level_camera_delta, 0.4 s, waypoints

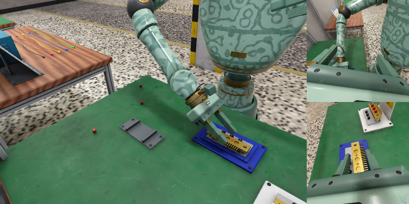R 191 430 423, 59 57 -57, -69 0 -72, 43. L 309 115 516, -68 40 62, 73 30 61, 110. Camera 489, -4 58 82, 100 6 0

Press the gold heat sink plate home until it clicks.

R501501506500500500466 L500500500
